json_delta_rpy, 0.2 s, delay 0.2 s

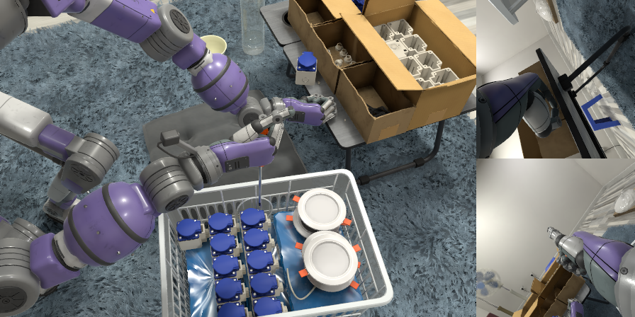R 545 253 578, -9 100 0, 100 9 0, 0, tips 66 95 79, 22 43 69, 5 43 69, -12 40 67. L 573 581 289, 30 95 -10, -95 29 -6, 0, tips 17 -38 106, 19 -54 108, 7 -43 70, -10 -41 63. Camera 751 -225 1166, -29 50 -82, 89 44 -4

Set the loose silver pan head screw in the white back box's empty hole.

{"left": {"grip": 0.02, "thumb": {"thumb_x": 0.2, "thumb_y": 4.1, "thumb_z": 1.1}, "index": {"index_x": -0.5, "index_y": -4.3, "index_z": 0.0}}}
